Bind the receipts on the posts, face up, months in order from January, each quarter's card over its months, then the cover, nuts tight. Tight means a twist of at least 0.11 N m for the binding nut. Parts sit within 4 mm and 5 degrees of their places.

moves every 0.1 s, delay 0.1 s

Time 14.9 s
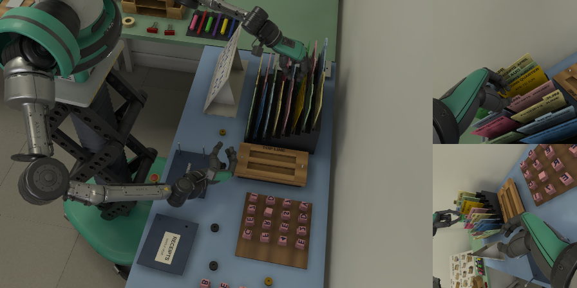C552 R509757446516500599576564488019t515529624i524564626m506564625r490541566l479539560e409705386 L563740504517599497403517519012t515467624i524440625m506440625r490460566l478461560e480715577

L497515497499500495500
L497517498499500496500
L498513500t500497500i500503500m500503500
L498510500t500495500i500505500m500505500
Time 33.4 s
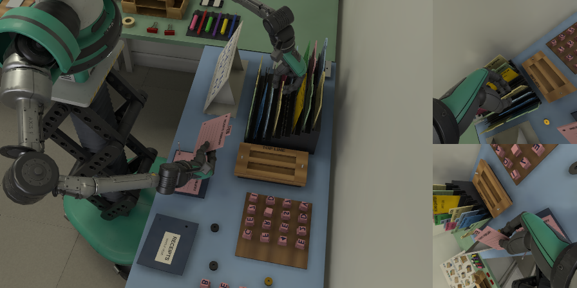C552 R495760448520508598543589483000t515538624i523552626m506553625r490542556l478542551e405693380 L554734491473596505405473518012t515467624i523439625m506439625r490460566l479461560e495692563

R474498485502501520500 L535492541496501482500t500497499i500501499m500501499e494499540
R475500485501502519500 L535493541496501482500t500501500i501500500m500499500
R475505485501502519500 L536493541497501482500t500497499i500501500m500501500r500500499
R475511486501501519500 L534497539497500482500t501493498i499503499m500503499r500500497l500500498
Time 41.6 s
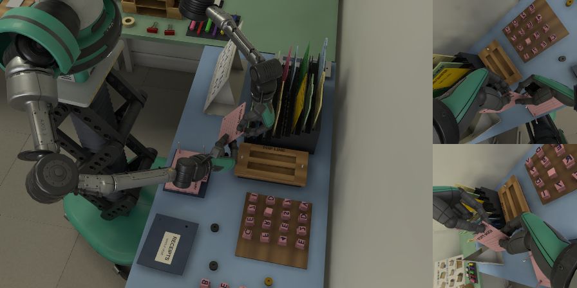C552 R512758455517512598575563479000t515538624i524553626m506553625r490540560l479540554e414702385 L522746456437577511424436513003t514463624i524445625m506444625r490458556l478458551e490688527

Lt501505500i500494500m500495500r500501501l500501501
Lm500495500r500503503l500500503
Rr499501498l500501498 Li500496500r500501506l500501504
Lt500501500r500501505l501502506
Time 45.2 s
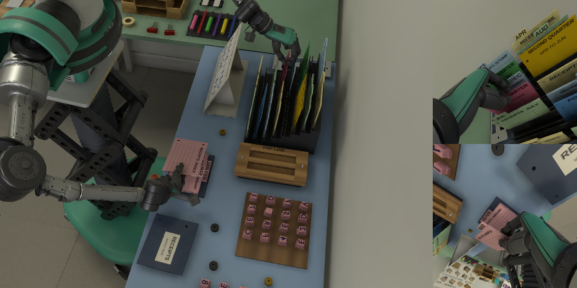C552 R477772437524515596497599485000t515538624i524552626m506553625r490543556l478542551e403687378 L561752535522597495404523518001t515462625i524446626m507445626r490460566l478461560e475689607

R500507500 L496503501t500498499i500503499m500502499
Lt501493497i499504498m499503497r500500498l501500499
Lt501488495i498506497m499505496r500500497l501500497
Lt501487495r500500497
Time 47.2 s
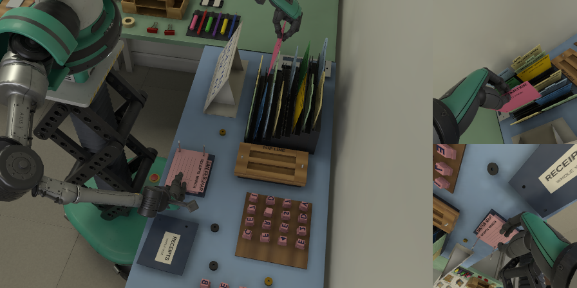C552 R480774431524522594506597476019t515530624i524564626m507564625r490541563l479539557e401686378 L550716517485599503403485518000t515460624i524448625m506447625r490458556l478459551e489676591

R525487511502497482500r500500502e508504502 L477503451503500515500e520496455
R525488511502497481500 L477509451503499515500e515499455
R525488511501497481500l500500501 L477516453502499514500e512502456
R525488511501497481500 L478524456502500513500
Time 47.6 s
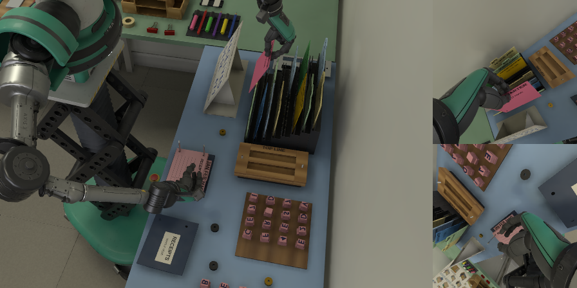C552 R490768435523514596533592478019t515530624i524564626m507564625r490541565l479539559e405689379 L540718497464593506408464516000t515460624i524448625m506447625r490458556l478459551e496675572

R525488511502497481500 L480531459502500512500
R525487511502497481500 L482536462502499512500
R526488511501497481500 L483539464502499511500
R526487511501497481500 L483539465501500510500
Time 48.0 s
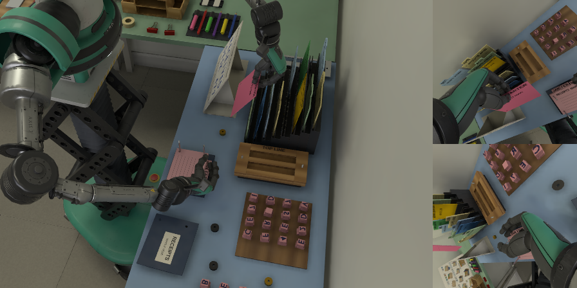C552 R501763440521507598557580482019t515530624i524564626m507564625r490541566l478539559e407696381 L531731481448585509416447514000t515460624i524448625m506447625r490458556l478459551e497682555

R523488510501497483500 L484536468501500509500
R518491508501498486500 L487530474501500507500
R512494505501499491500e502516508 L491520483501500505500
R506496503501499495500e499511505 L495509492
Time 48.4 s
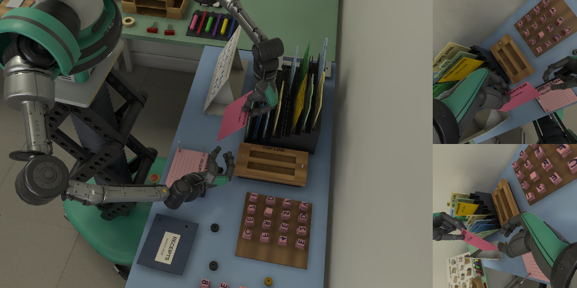C552 R509759444518501598574565486019t515530624i524564626m507564625r490541566l478539559e410703385 L524744469438578511424437513000t515460624i524448625m506447625r490458556l478459551e494687541

Re499507503 L498502497
L500500500
hold
R500500500
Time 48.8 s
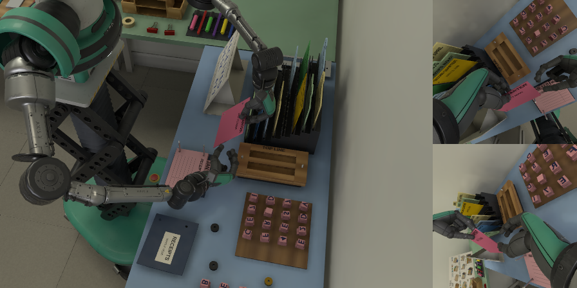C552 R510758444517500599576563487019t515530624i524564626m507564625r490541566l478539559e409705386 L524746467437577511424436513000t515460624i524448625m506447625r490458556l478459551e494688541

hold
R499498504499501502500
R498495510497502506500
R499493517497503507500
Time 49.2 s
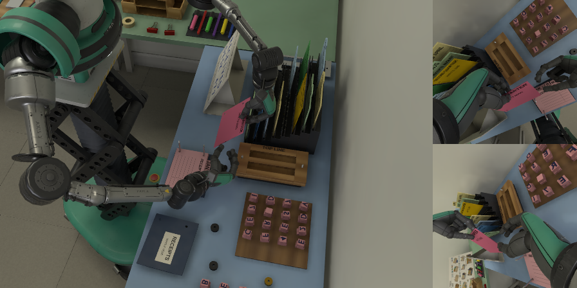C552 R510758445518502598575565485019t515530624i524564626m507564625r490541566l478539559e410703385 L524746467437577511424436513000t515460624i524448625m506447625r490458556l478459551e494688541

R501495523
R502499524499501502500t500505500i500494500m500495500 L500500500
R503500521
R503500514t500505500i500493500m500494500
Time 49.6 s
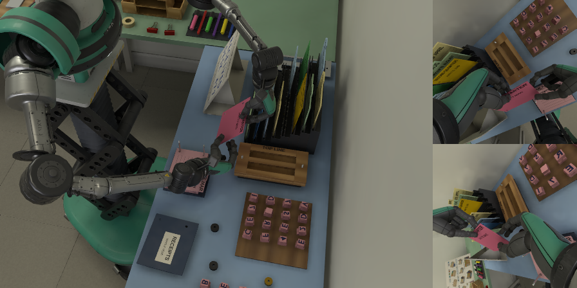C552 R511757454520505598570569482014t515532624i524561626m507561626r490541566l478539559e413701385 L524746467437577511424436513000t515460624i524448625m506447625r490458556l478459551e494688541

Rt500504500i500493500m500494500
Rt500504500i500493500m500494500
Rt500504500i500494499m500494500
Rt500505500
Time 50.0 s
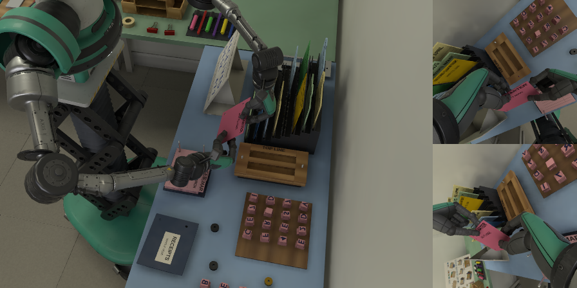C552 R511757456520505598570569482001t515537624i524553626m507554626r490541566l478539559e414701385 L524746467437577511424436513000t515460624i524448625m506447625r490458556l478459551e494688541

Rt500502499i499497499m500499499
Rt501507497i498495498m499497498r500500499l501500499
Rt501511496i498492498m499495497r500500497l501500497
Rt501513495i498492497m499494497
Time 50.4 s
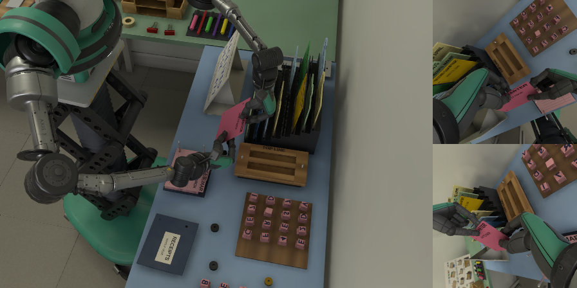C552 R512757456520505598570569482000t515538624i524552626m506552625r490541565l479539559e414701385 L524746467437577511424436513000t515460624i524448625m506447625r490458556l478459551e494688541

Rr500500497l501500497 Lt501493498i499503499m500503499
Rr500500497 Lt500499500i500499500m500501500
Rl500500498 Lt500501500m500499500
Rr500500497l500500498 Lt500501500i500498500m500498500
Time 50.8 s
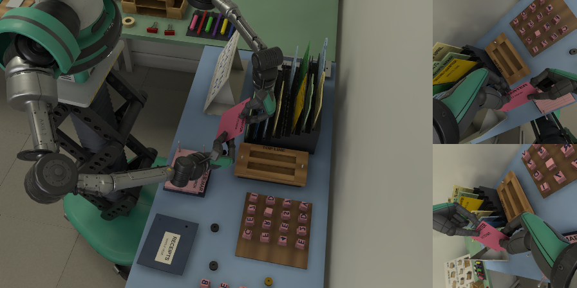C552 R511757456520505598570569482000t515539624i524551626m506551625r490541561l479539555e414701385 L524746467437577511424436513000t515462625i524447625m506447626r490458556l478459551e494688541

Lt500502500i500498500m500497500
Rr500501497l500501498 Lt500502500i500497500m500497500
Lt500506500i500492500m500493500r500500503l500500502
Lr500501504l500501503
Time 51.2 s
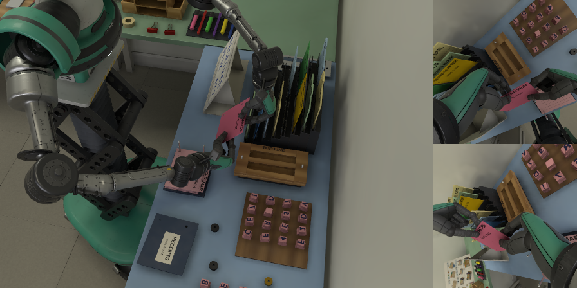C552 R511757456520505598570569482000t515539624i524551626m506551625r490541558l479540553e414701385 L524746467437577511424436513005t515464625i524445625m506443625r490458556l478459551e494688541

Rr499501499l500501499 Lr500503504l501502504
Lr500501505l501501505
L504494499r500500504
Rr500501499l500501499 L512484498r500499503l500500503
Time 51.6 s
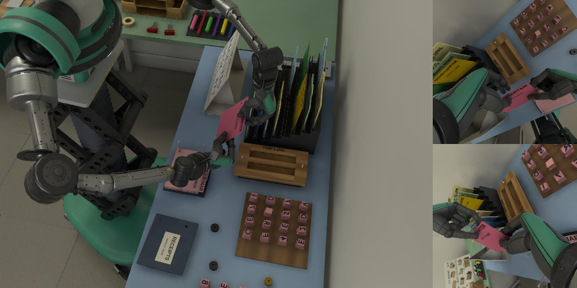C552 R511757456520505598570569482000t515539624i524551626m506551625r490542557l478541552e414701385 L524746467437577511424436513015t515469625i524438625m506438626r490460562l479461557e494687540

R495502499500500502500 L524478503499500496500r500500502
R487506497501500505500 L536478514498500490500r500500502l500500501
R480508494501501510500 L544480523497500485500l500500501e507485520
R474506491501502514500 L546483528497500483500e507486526
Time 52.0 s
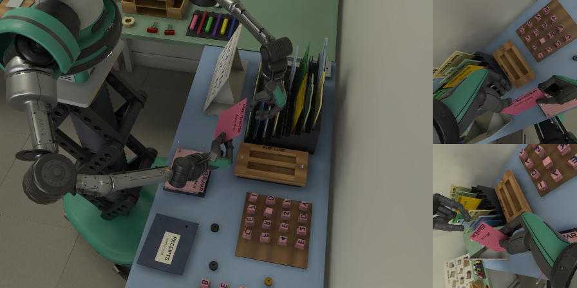C552 R508759455520505598567572482000t515539624i524551626m506551625r490543556l478542551e412699384 L536738470444582510419443514015t515469625i524438625m506438626r490460565l478461559e496682542

R474501487501502517500 L546485530497501482500
R474499486501501519500 L546487530497501481500
R475496485501501519500 L545486529496501481500
R475496484502501519500 L545487529496501481500
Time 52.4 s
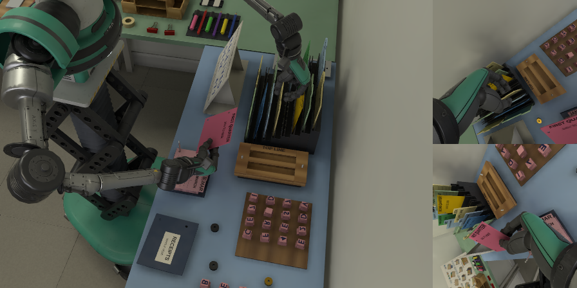C552 R498759450522509597547586481000t515539624i524551626m506551625r490543556l478542551e408689380 L556732482467594506407467517015t515469625i524438625m506438626r490460566l478461559e497679554

R475497484502501519500 L545488530496501481500
R476498485501501519500 L545489530497500481500
R476502486501501519500 L541494527497500483500
R475509485502501519500 L534502522497500486500e499502514
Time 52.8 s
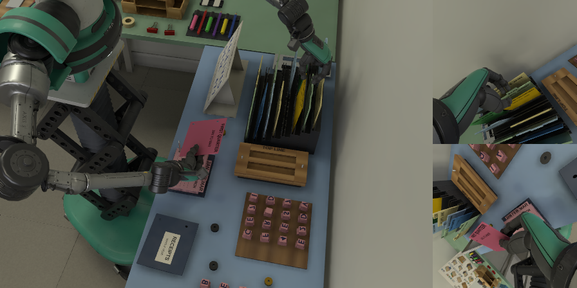C552 R487759444522512597522596483000t515539624i524551626m506551625r490543556l478542551e402684378 L575728494493600502402493519015t515469625i524438625m506438626r490460566l478461559e497679562

R476514486502501517500e496495499 L523506515498500490500
R480516489501501513500 L512504507499500494500
R487513493501500509500 L504501502
R493509497500500505500
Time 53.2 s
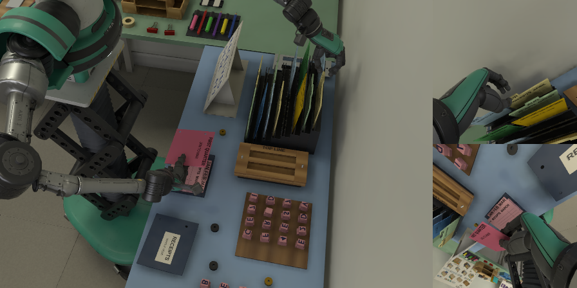C552 R478764439521515597500599485000t515539624i524551626m506551625r490543556l478542551e401683378 L584729499505600499402505520015t515469625i524438625m506438626r490460566l478461559e497679565

R498502499500500502500
L500500500
hold
R500500500
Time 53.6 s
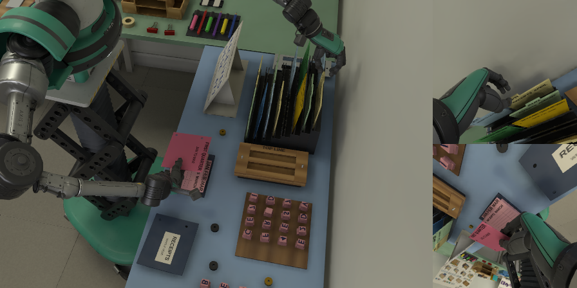C552 R477766438521515597497599485000t515539624i524551626m506551625r490543556l478542551e402683378 L584729499505600499402505520015t515469625i524438625m506438626r490460566l478461559e497679565

hold
R500503500499501500500 L499503500
R500509500496503502500 L499508499500500502500
R499512501496503502500 L499512500
R500510501497502501500 L500513499
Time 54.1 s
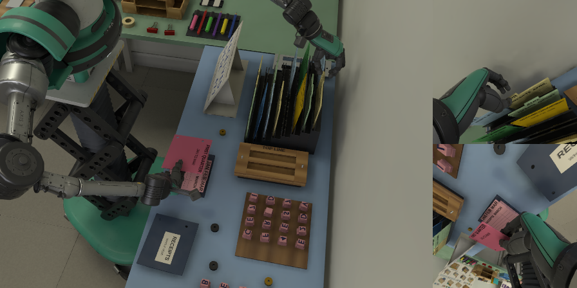C552 R477769438523519595495598482000t515539624i524551626m506551625r490543556l478542551e402683378 L584732499503600499402504520015t515469625i524438625m506438626r490460566l478461559e497680564

R500508500 L499513500t500494500i500505500m500506500
R500507500 L496514501
R499508500 L495513501t500494500i500505500m500506500
R500510500 L497508501t500495500i500505500m500506500
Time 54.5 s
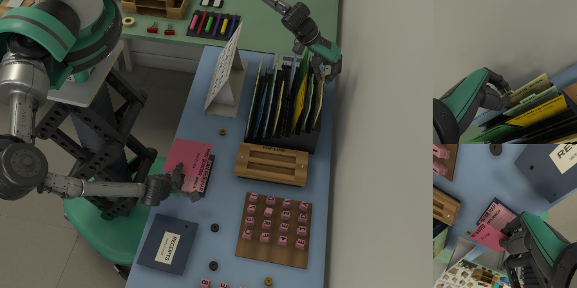C552 R477772438524520595494598481000t515539624i524551626m506551625r490543556l478542551e404685378 L583738499503600499402503520005t515463625i524443625m506444626r490460566l478461559e496683565

R500508500t501513496i498492497m500496498 L499502500t500495500i500505500m500506500
R500504501 Lt500499499m500502499
Lt501494498i499502499m499503498
Lt502488496i499503498m499504497r500500497l501500498
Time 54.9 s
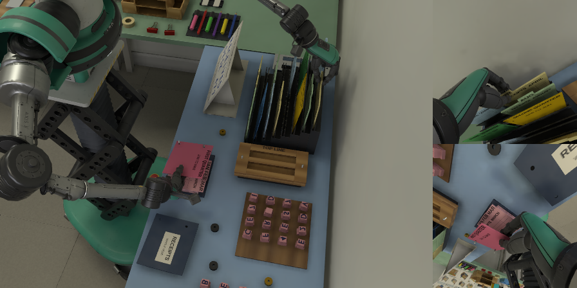C552 R477775438524520595494598481000t514539624i524550626m506552625r490543556l478542551e405686378 L583738499503600499402504520001t515463625i524446626m506446626r490460566l478461559e496683565

Lt502485495i498504498m499506497
R500503500499500502500 L499495501r500500497l501499497
R500508501496500504500 L499485501i499506497m500507496r500500497
R501512502494500505500t501506498i499496499m500497499 L500471500l501500498
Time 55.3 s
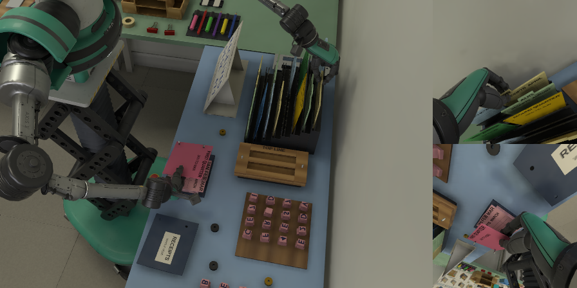C552 R477776438523523594492597479000t514539624i524550625m506552625r490543556l478542551e406686379 L582736499504600499402504520000t515460624i523446625m506446625r490459562l479460556e496682566

R501512503493500505500t501500500i500501500m500499500 L499457500i499506498m500507497r500500497l500500498
R501509502495500504500t500499500m500501500 L498448500
R500504501497500502500t500499500i501505501m500502500 L499444500t501487495r500499497l500500498e501475501
R499501496t500499500i501505501m500503500 L497444500500500501500e501475498
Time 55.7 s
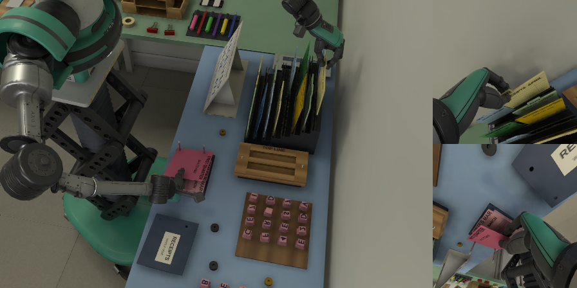C552 R478781439522531593486595472000t514536625i524550625m507553625r490543556l478542551e410686379 L582717499504600499402504520000t515460624i524446625m507446626r490459559l479460554e497675566

R497500487t500498500i501508502m500503500 L494445499501500502500r500499498l500499498e501475494
R496495481t500492500i502514499m500509500r500500503l501498502 L484456494502500506500e499478493
R495488477i500515500r500499504l500499503 L468475487502500512500
R501482483501499496500t501496500i499509499m500506500r500498507l501498505 L456490482503500517500r499499499l500499499
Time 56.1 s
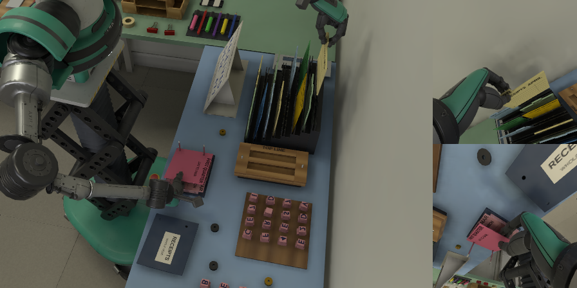C552 R476778432522531592486595471017t514530625i525561626m507562626r490542559l478541553e406685378 L575699497495600501402495520000t515460624i524446625m507447626r490459557l478459552e497666564

R511482495501497489500i499503500l500499503 L452497480504499519500
R519484506502496484500r500501503 L451503480504499519500
R521488510502497482500r500500502l500500502 L452511481503499518500
R522489510502497482500r500500502 L456521482503499517500
